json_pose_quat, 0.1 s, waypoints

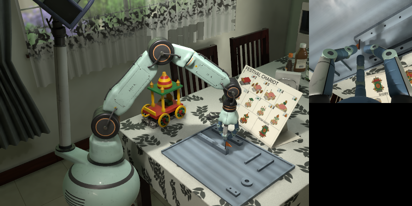R 329 -391 102, 0 5 -100, 98 19 1, 16, tips 0 -16 146, 14 8 147, -13 8 146. Base. Camera -853 -871 961, 71 53 -47, 57 -82 -6
{"arm": {"position": [0.329, -0.391, 0.102], "rotation": [0.014, -0.636, -0.772, -0.020], "gripper": 0.016, "thumb": [0.000, -0.016, 0.146], "index": [0.014, 0.008, 0.147], "middle": [-0.013, 0.008, 0.146]}, "base": [0.000, 0.000, 0.000]}

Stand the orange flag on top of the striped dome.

{"arm": {"position": [0.328, -0.391, 0.093], "rotation": [0.014, -0.638, -0.769, -0.019], "index": [0.014, 0.008, 0.146], "middle": [-0.014, 0.008, 0.146]}}
